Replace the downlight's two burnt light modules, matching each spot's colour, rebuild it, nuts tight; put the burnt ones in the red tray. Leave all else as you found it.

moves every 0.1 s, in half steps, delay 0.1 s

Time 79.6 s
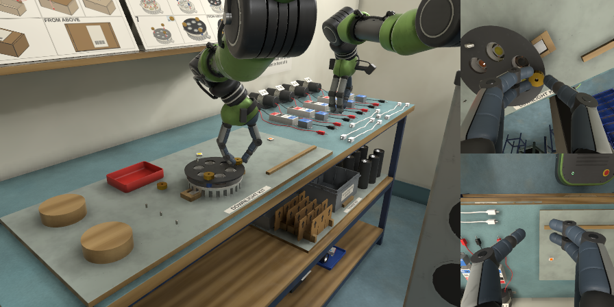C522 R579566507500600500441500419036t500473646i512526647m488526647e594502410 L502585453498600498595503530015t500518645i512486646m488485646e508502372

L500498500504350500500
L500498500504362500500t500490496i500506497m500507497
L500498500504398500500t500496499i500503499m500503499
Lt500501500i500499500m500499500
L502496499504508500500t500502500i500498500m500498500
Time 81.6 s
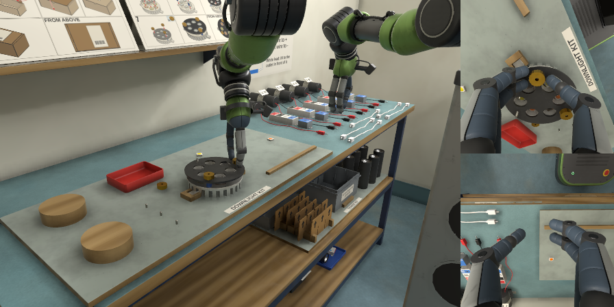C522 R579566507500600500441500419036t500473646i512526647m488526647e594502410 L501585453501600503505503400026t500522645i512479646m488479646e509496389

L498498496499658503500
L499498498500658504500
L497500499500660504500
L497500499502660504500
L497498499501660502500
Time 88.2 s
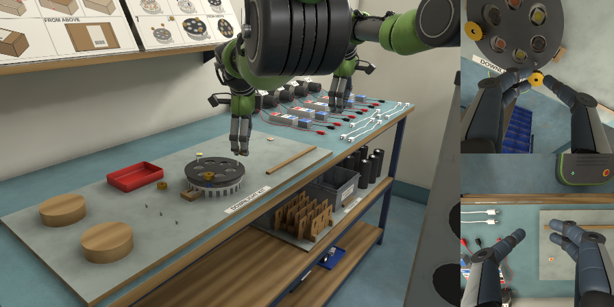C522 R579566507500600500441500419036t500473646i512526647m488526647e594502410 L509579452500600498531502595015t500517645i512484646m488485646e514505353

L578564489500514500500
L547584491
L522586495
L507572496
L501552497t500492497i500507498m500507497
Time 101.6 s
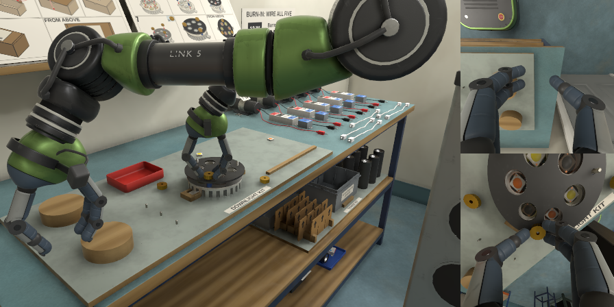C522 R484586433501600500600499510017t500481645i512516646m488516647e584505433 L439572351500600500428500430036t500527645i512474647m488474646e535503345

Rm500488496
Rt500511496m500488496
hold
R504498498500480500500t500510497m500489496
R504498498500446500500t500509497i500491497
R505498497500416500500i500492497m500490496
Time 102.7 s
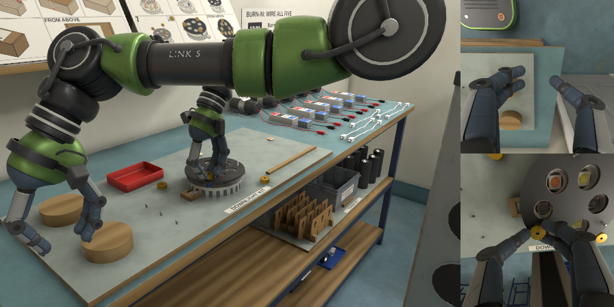C522 R484586433501600503557497582015t500482645i512514646m488515646e578504434 L439572351500600500428500430036t500527645i512474647m488474646e535503345

R505498497499342498500
R506498499499342498500
R507498501499342498500
R507498501501342497500
R507496501501342497500
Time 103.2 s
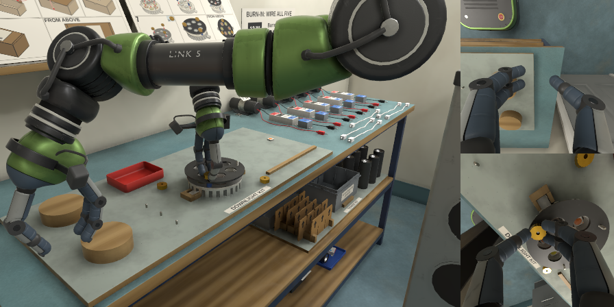C522 R485586433497600502443497582015t500483644i512515646m488515646e557500436 L439572351500600500428500430036t500527645i512474647m488474646e535503345

R507498501501342497500
R506498503501342497500
R505498504501342497500t500510496i500491497m500490496
R504496503503342496500
R504496503504342498500
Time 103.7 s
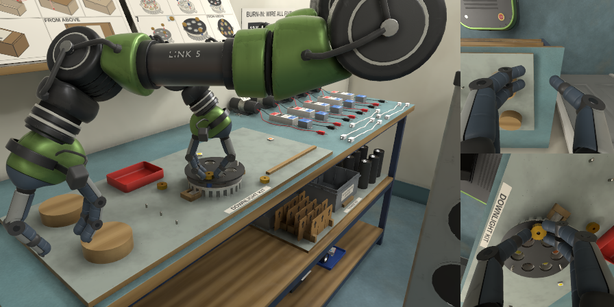C522 R485586433497600499400497496015t500483644i512515646m488515647e550497433 L439572351500600500428500430036t500527645i512474647m488474646e535503344

R502498504504342498500
R502498504502342499500
R501498502502342499500
R501498502503342501500
R501498502503342501500
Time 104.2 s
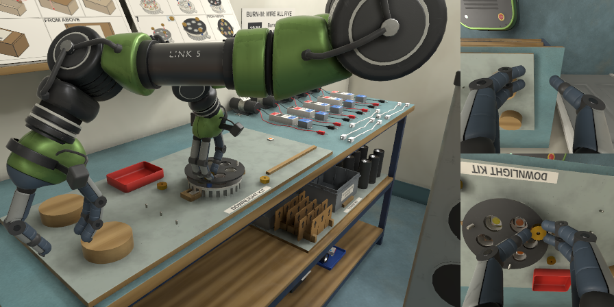C522 R485586433499600497459497409015t500483644i512515646m488516646e558500429 L439572351500600500428500430036t500527645i512474647m488474646e535503345

R500498500503342501500
R500498500503342501500
R500498500501346502500
R501498497499354503500
R501496497500374504500t500506498i500495498m500493497
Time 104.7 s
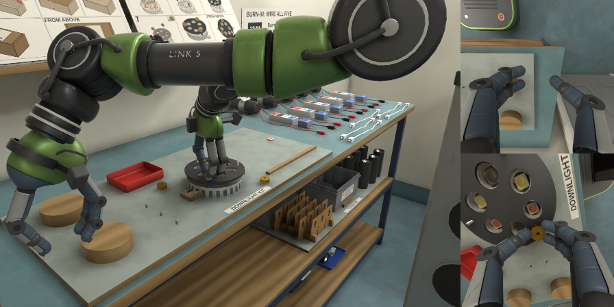C522 R485586434503600498563497422015t500483644i512514646m488515646e575504431 L439572351500600500428500430036t500527645i512474647m488474646e535503345

R502496499500416504500t500502500i500499500m500498500
Rt500499500i500502500m500501500
R502496499t500498500i500503500m500503500
hold
Ri500502500
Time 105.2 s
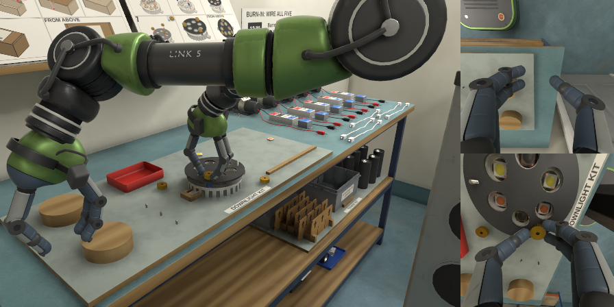C522 R485585433502600500591499459020t500480645i512516646m488517647e582505432 L439572351500600500428500430036t500527645i512474647m488474646e535503345

R502498499498512501500m500501500
R502500499498548501500
R503500501500588500500
R503498501500624500500i500502500m500502500
R503498501500644500500
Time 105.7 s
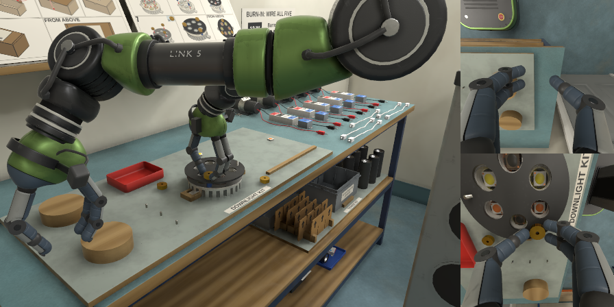C522 R485585433501600498576498435022t500480645i512518646m488518646e581505432 L439572351500600500428500430036t500527645i512474647m488474646e535503345

R501498502501654502500
R503498501502656499500
R503498501502658499500
R504496500501658497500
R504498500499658498500t500499500i500501500
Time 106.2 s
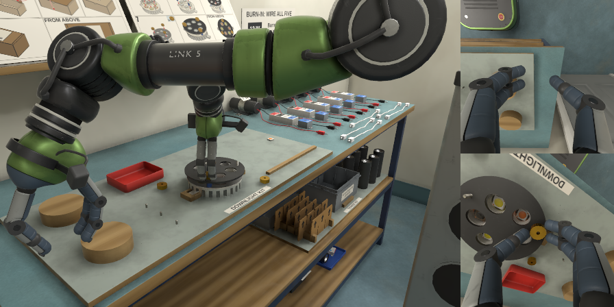C522 R485586433498600498479497402023t500479645i512520646m488520646e565502429 L439572351500600500428500430036t500527645i512474647m488474646e535503345

R506498499499658498500m500501500
R506498499499658498500t500499501i500501501
R505496497498658496500t500499501
R505498497496658497500
R505498497496660497500
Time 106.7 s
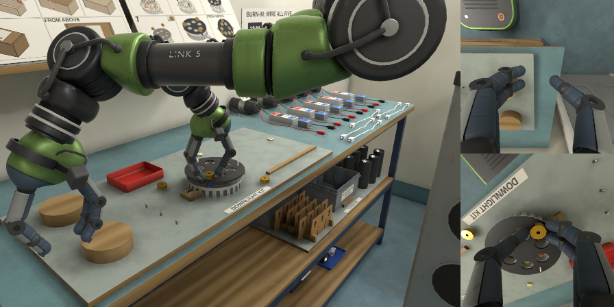C522 R485585433497600501403497475026t500478645i512521647m488521646e551498431 L439572351500600500428500430036t500527645i512474647m488474646e535503345

R504498498496660500500
R503498496496660500500
R503498496496658502500
R501498497496658502500
R501498497496658502500
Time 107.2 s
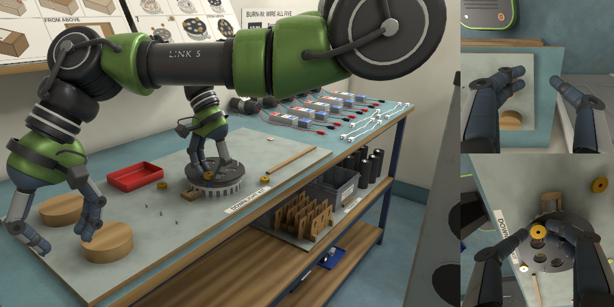C522 R485585433498600503434497575026t500478646i512521647m488521646e554499436 L439572351500600500428500430036t500527645i512474647m488474646e535503345

R499498498496660502500
R499498498496660502500
R499498498497660504500
R499498498497658504500
R500500500500654504500t500502500i500498500m500499500
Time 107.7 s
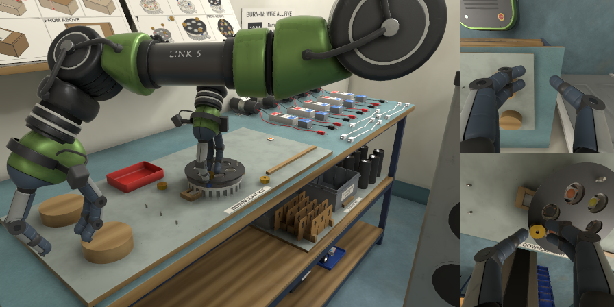C522 R485585433502600502549497587026t500478646i512521647m488521646e574504435 L439572351500600500428500430036t500527645i512474647m488474646e535503345

R498500501500644504500t500505500i500494500m500495500
R498498501500630504500t500505500
R498498501501616506500t500501500i500494500
R498498501501584506500t500500499m500495500
Rt500506498i500497499m500498499
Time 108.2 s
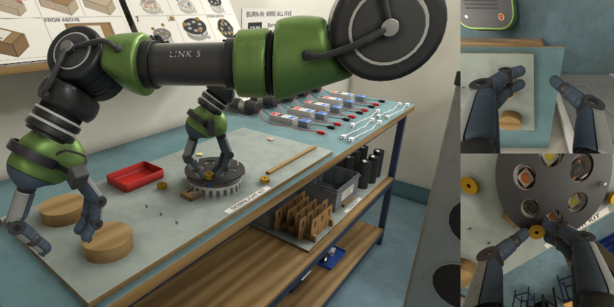C522 R485586433503600500597497522020t500479646i512515647m488517646e582505433 L439572351500600500428500430036t500527645i512474647m488474646e535503345

Rt500511496i500494497m500495498
R499498498t500512496i500493496m500494497
Rt500509497i500493497m500494498
hold
R504496498500488500500
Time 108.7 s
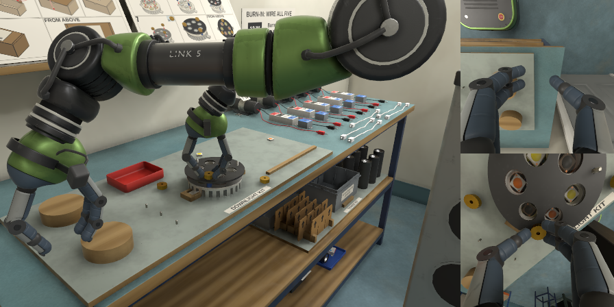C522 R484586433501600500600499509016t500482645i512515646m488516646e584505433 L439572351500600500428500430036t500527645i512474647m488474646e535503345

R504498498500456500500t500509497i500492497m500493497
R504498498500424500500t500511497i500490497m500492497
R503498496500396500500t500510497i500492497m500493498
R503498496500376500500t500511496i500491497m500493498
R504498495500360500500t500513495i500491496m500492497
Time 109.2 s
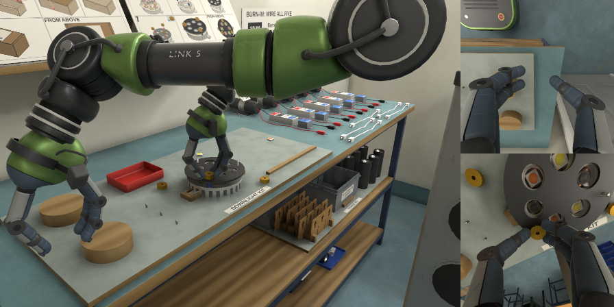C522 R484586433502600502588498548016t500482645i512514646m488515646e582505433 L439572351500600500428500430036t500527645i512474647m488474646e535503345

R504498495498350501500
R505496497498344501500i500490496
R505496497497342499500
R504496500499342498500
R504496500499342498500
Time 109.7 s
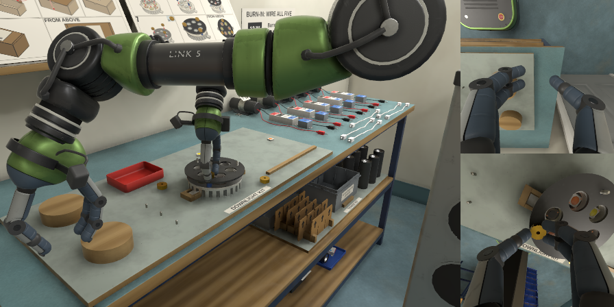C522 R485586433499600503501497600015t500483645i512515646m488515646e569503435 L439572351500600500428500430036t500527645i512474647m488474646e535503345

R504496500501342497500
R504496500501342497500
R504496500501342497500
R505496502501342497500
R504496503501342497500
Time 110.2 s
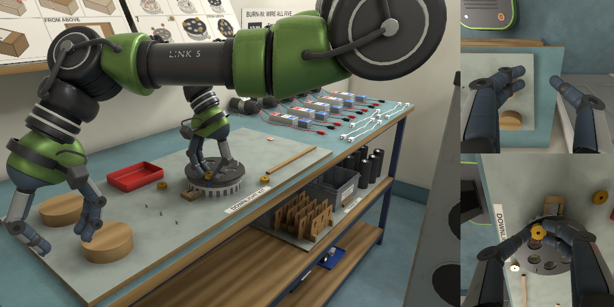C522 R485586433497600501411496545015t500483645i512515646m488515646e553498435 L439572351500600500428500430036t500527645i512474647m488474646e535503345

R504496503501342497500
R503496501501342497500
R503496501502342499500
R501496502502342499500
R501498502503342501500
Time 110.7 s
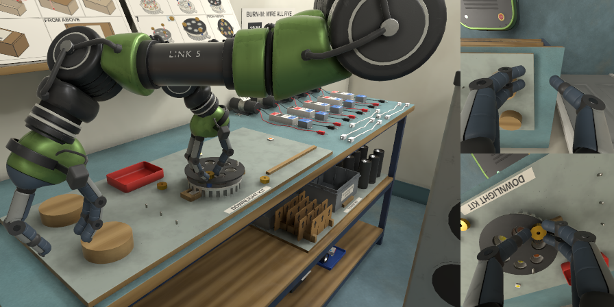C522 R485586433498600498420497440015t500483645i512515646m488515646e552498430 L439572351500600500428500430036t500527645i512474647m488474646e535503345

R501498502503342501500
R500496500503342501500
R500496500503342501500t500511496i500489496m500491497
R499496498501340502500
R501498497502344504500
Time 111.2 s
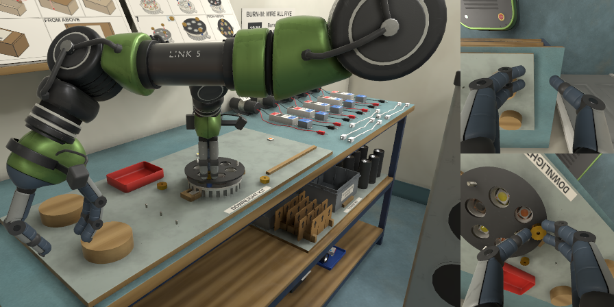C522 R485586434502600498517497401015t500483645i512515646m488515646e567503429 L439572351500600500428500430036t500527645i512474647m488474646e535503345

R501498497500352504500
R501496497500364504500t500509497i500491497m500493497
R501496497500402504500t500504499i500497499m500497499
R500496500500450504500t500500499i500501500m500501500
R502496499497516504500t500498500i500503500m500502500
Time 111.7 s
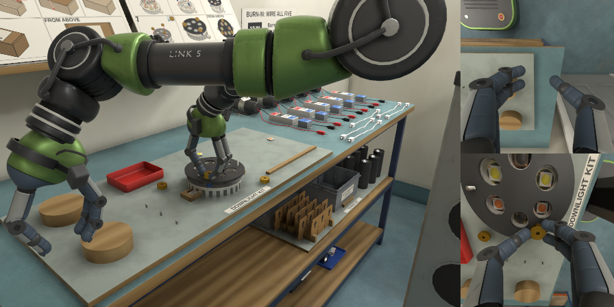C522 R484585433503600500589498454016t500482645i512515647m488515646e581505432 L439572351500600500428500430036t500527645i512474647m488474646e535503345

R503496501496572502500t500497500i500503500m500504500
R503496501498614501500t500498500
R503498501501638502500i500502500m500502500
R501498502501650502500
R503498501501656502500i500502500
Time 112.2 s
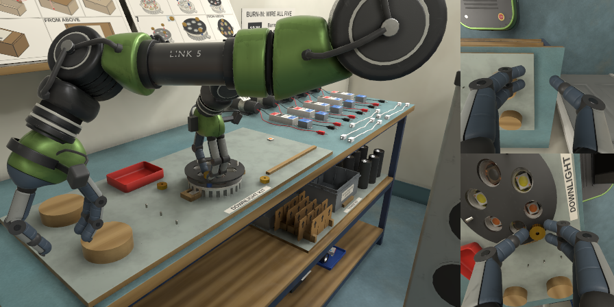C522 R485585433501600498549497413023t500479645i512518647m488519646e576504431 L439572351500600500428500430036t500527645i512474647m488474646e535503345

R503498501500658500500i500502500m500501500
R504498500501658497500i500502500
R504496500501658497500
R505496497499660498500m500501501
R505496497499660498500
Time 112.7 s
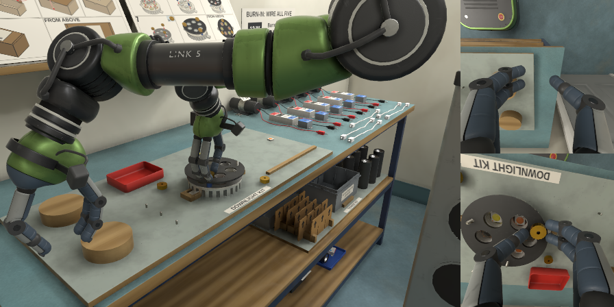C522 R485585433497600498445497417025t500479645i512521647m488520646e559501429 L439572351500600500428500430036t500527645i512474647m488474646e535503345

R505498497498660496500t500499500
R505498497496658497500
R505498497496658497500
R503498496496658500500
R503498496496658500500
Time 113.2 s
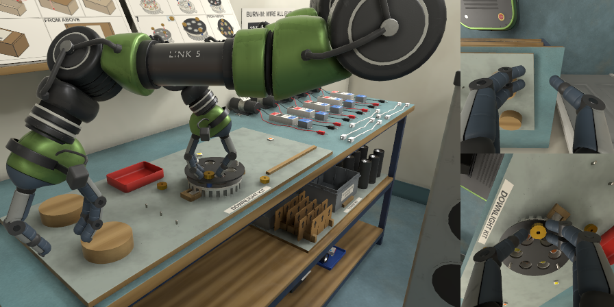C522 R485585433497600501401497512026t500478645i512521647m488521647e550497433 L439572351500600500428500430036t500527645i512474647m488474646e535503345

R503498496496658500500
R501498497496660500500
R501498497496660502500
R501498497496660502500
R501498497496660502500
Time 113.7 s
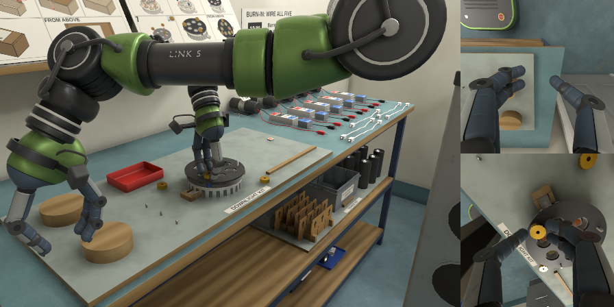C522 R485585433500600503467497594026t500478645i512521647m488521647e559500436 L439572351500600500428500430036t500527645i512474647m488474646e535503345

R499498498497660504500
R499498498499658503500
R500500500500656504500
R498500501500646504500t500504501i500495500m500494500
R498498501500634504500
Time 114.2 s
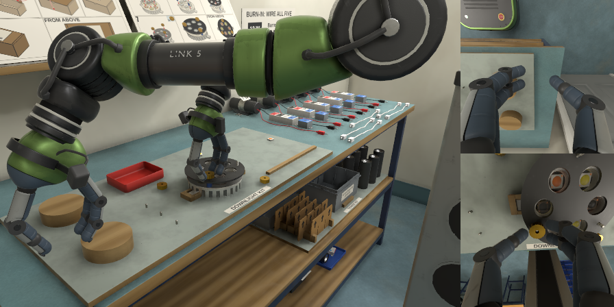C522 R485585433503600502569496572026t500478645i512521647m488521647e576504434 L439572351500600500428500430036t500527645i512474647m488474646e535503345

R497496499501620506500t500504500i500495500m500494500
R497496499501594506500t500502499i500498500m500498499
R497498499501558506500t500505498i500498499m500498499
Rt500509497i500495498m500494498
Rt500513495i500491496m500489496
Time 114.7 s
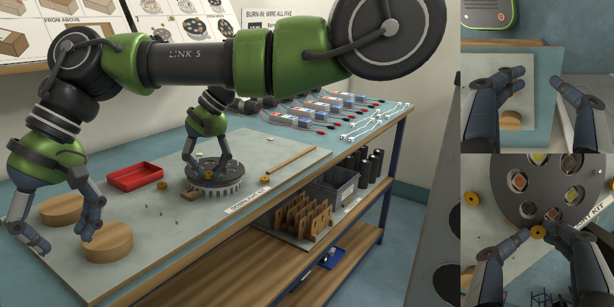C522 R484585433502600500599498511018t500481645i512516647m488516647e584505433 L439572351500600500428500430036t500527645i512474647m488474646e535503345

R502498499
Rt500507498i500493498m500491497
R502498499500496500500t500507498
R504498500499466498500i500493498
R504498498500434500500
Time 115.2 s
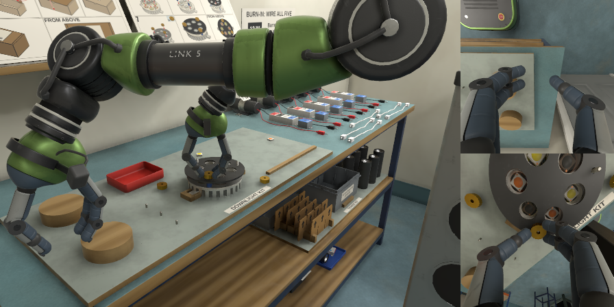C522 R484585433502600501599498513016t500482645i512516646m488515647e584505433 L439572351500600500428500430036t500527645i512474647m488474646e535503345

R504500498500404500500
R504500498500382500500t500510496i500492497
R504498498500364500500t500512496i500491497m500491497
R504498498498350501500t500513495
R504498498497344499500
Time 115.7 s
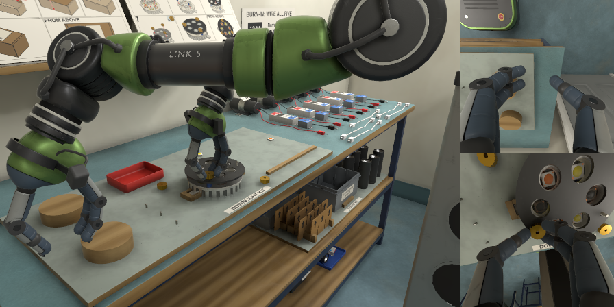C522 R485585433501600503567497574015t500482645i512515646m488514646e579505433 L439572351500600500428500430036t500527645i512474647m488474646e535503345

R504498498497342499500
R505498497499342498500
R506498499499342498500
R506498499498340496500
R504498500500340496500
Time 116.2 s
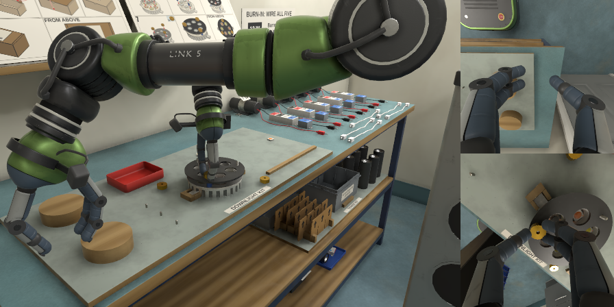C522 R485585433497600503465497594015t500483645i512515646m488514647e563502436 L439572351500600500428500430036t500527645i512474647m488474646e535503345

R504498500500340496500t500511496i500490496m500490496
R504498500503342496500
R504498500503342496500
R505498502503342496500
R504498503503342496500
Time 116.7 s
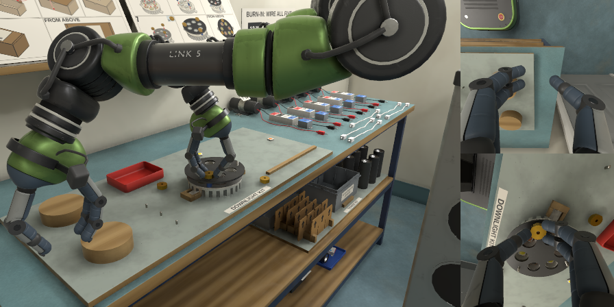C522 R485585433497600499400497499015t500483645i512515646m488514647e550497433 L439572351500600500428500430036t500527645i512474647m488474646e535503345

R503498501504340498500
R503498501504340498500
R503498501504340500500
R503498501503340501500
R503498501503340501500
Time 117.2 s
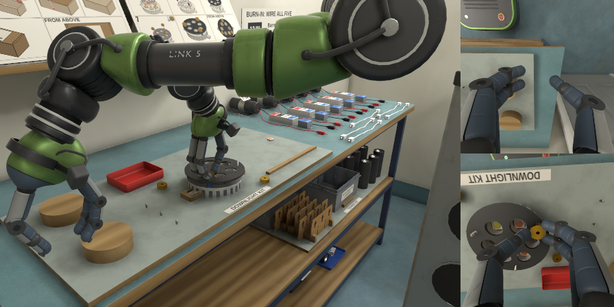C522 R485585433499600497447497416015t500482645i512515646m488514646e556499429 L439572351500600500428500430036t500527645i512474647m488474646e535503345

R503498501503340501500
R502498499504340503500
R502498499504342503500
R502498499502348504500
R502498499502356504500t500511497i500491497m500491497
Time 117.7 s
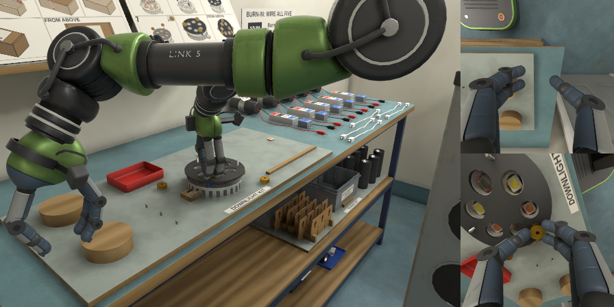C522 R484585433502600497552497415015t500482645i512515646m488514646e573504430 L439572351500600500428500430036t500527645i512474647m488474646e535503345

R502496499503388505500t500505499i500496499m500496499
R501496502t500500499i500501500m500501500
R501496502500496504500t500499500i500502500m500502500
R502498504499556503500t500498500i500503500m500503500
R503498501498602501500t500498500i500503500
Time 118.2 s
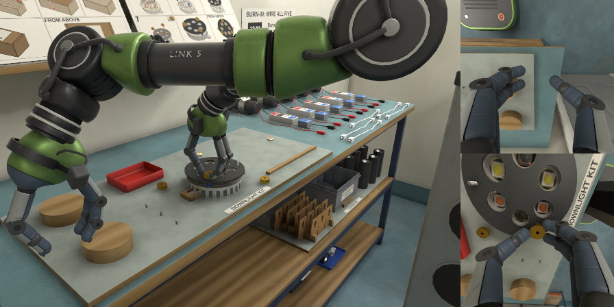C522 R485585433502600499588498453019t500480645i512516646m488516647e582505432 L439572351500600500428500430036t500527645i512474647m488474646e535503345

R504498503500632500500t500498500m500502500
R503498501501648502500
R501496502503654501500i500501500
R503496501502658499500t500501500i500501500m500502500
R503496501502658499500i500501500m500503500
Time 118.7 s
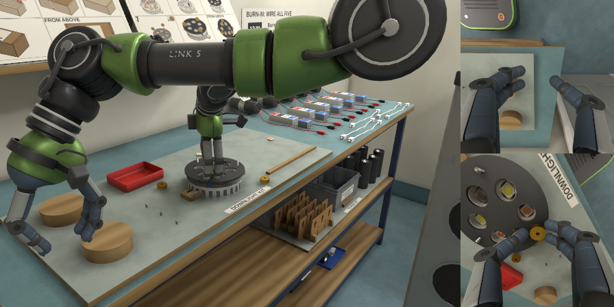C522 R485585433499600497515497401024t500478645i512519646m488518647e571503430 L439572351500600500428500430036t500527645i512474647m488474646e535503345

R504498500501658497500i500501500
R504498500499658498500t500499500i500501500
R506498499499658498500t500499500i500501500
R506498499499658498500
R505498497498658496500
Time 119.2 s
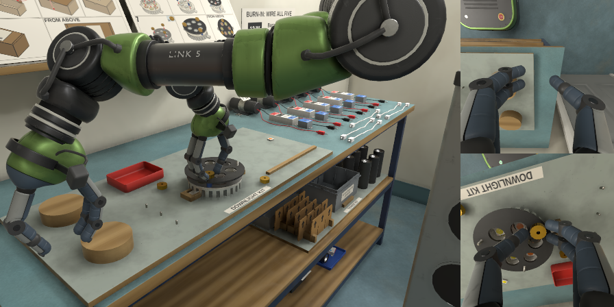C522 R485585433497600499418497443026t500478645i512520646m488521647e555499430 L439572351500600500428500430036t500527645i512474647m488474646e535503345

R503498496496658497500
R503498496496658500500
R503496496496660500500
R504498498496660500500
R501498497496660500500
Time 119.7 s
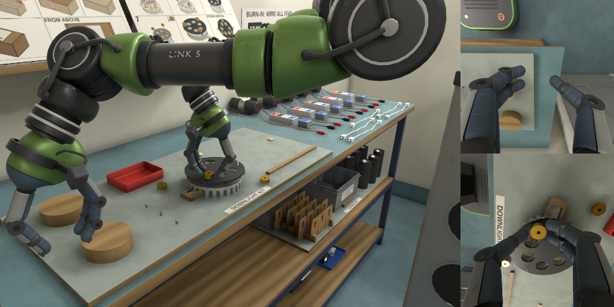C522 R485585433497600502412497548026t500478645i512521647m488521647e551498434 L439572351500600500428500430036t500527645i512474647m488474646e535503345

R501498497496658502500
R501498497496658502500
R501498497496658502500
R499498498496660502500
R499498498499660503500
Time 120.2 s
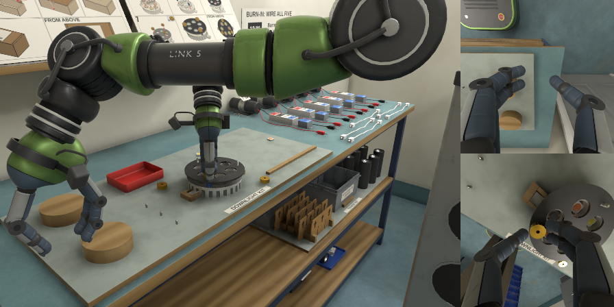C522 R485585433501600503504497600026t500478645i512521647m488521647e565502436 L439572351500600500428500430036t500527645i512474647m488474646e535503345

R498500501499658503500
R498500501500650504500t500505500i500495500m500494500
R498498501500638504500
R498498501501624506500
R496496502501604506500t500499500i500495500m500495500
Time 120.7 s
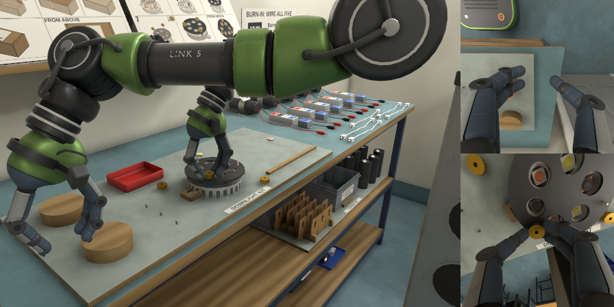C522 R485585433504600500592496538020t500480646i512517647m488516647e582505433 L439572351500600500428500430036t500527645i512474647m488474646e535503345

R498498501501568506500t500505498i500498499m500497499
Rt500510496i500495497m500494497
R499498498502512504500t500513495i500493497m500492496
Rt500508497i500495498m500493497
Rt500507498
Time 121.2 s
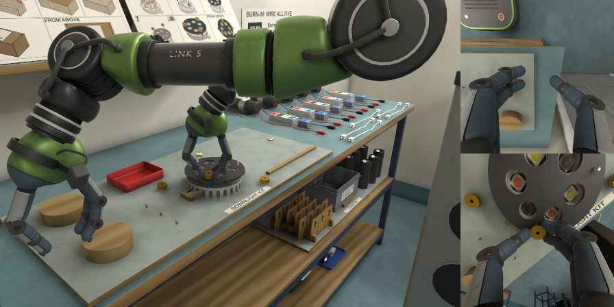C522 R484585433501600500600499509016t500483645i512515646m488515646e584505433 L439572351500600500428500430036t500527645i512474647m488474646e535503345

hold
Ri500494498
R503498501500476500500
R504498498500444500500
R504498498500412500500
R504498498500388500500
